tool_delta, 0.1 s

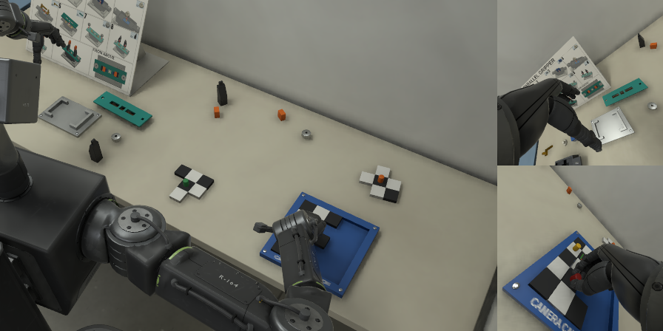R 123 1075 712, 1 100 2, 43 -2 90, 6, tips 12 30 104, 19 48 105, 5 48 105, -9 36 47, -18 35 43. L -479 853 1094, 0 100 0, -37 0 -93, 81, tips 13 10 103, 18 -89 104, 3 -90 105, -11 -90 102, -24 -88 86. Base. Camera 1110, 0 75 66, 100 0 0

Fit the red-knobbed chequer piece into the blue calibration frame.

R500499505500500499494t502511496i499493497m500494497r500499500l500500500 L500500500
